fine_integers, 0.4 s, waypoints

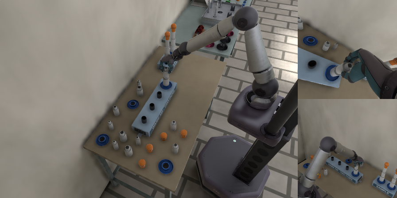R 620 63 952, 0 2 -100, 100 7 1, 26, tips 16 24 124, 25 66 126, 7 64 125, -10 43 55, -22 42 51. Base. Camera 15 886 1884, 44 -47 -77, -77 -64 -6
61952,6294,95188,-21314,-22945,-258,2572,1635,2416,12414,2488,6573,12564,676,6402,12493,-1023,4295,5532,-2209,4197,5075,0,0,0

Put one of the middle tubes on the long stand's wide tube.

61968,6288,94043,-21320,-22940,-256,1071,1989,5679,11199,2094,4683,11855,595,4940,11816,-1037,4322,5498,-2168,4194,5076,0,0,0
